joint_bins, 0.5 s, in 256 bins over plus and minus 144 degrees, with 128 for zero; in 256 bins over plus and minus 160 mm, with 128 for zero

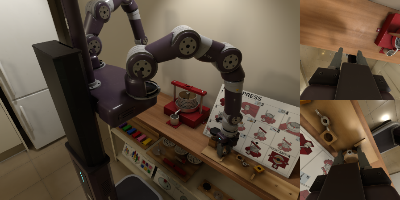R joints 40 67 34 70 2 9 70, 351 -431 825, 1 0 -100, -92 38 -1, 45. L joints 3 33 23 106 0 17 0, 417 208 1033, 1 0 -100, 6 -100 0, 45. Torso joints 888. Base. Camera -337 -653 1539, 58 62 -53, 71 -70 -4

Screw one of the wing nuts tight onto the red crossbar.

128 125 129 131 128 128 128 86 128 128 128 128 128 128 128 122 128 128 128 128
